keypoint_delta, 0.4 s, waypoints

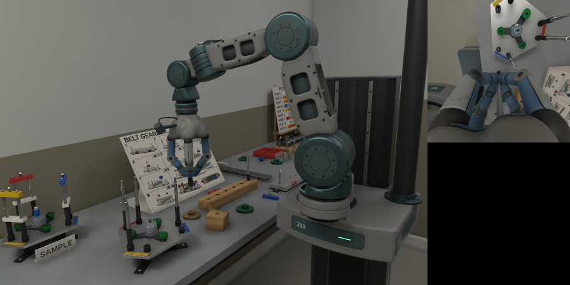R -76 270 876, 0 100 0, -7 0 100, 6, tips 0 -12 157, 12 0 157, 0 13 157, -12 0 157. Base. Camera 492, -1 22 98, 100 4 0

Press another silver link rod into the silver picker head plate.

R404543385509500508491500491t500527481i460500466m501458464r540500466 B500500500
